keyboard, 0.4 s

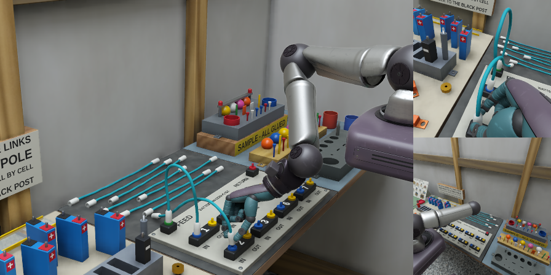R 78 643 1104, -26 90 -36, -83 -1 55, 4, tips 17 34 124, 16 60 126, 7 45 65, -10 42 58, -21 41 53. Base. Camera 714, 1 35 94, 100 -3 0

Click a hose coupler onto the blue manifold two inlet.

> d1 f1 i14 e1 l7 x4 thumb -1 4 -2 index 1 -6 -2 middle 0 0 -2 ring 0 1 -1 little 0 1 -1
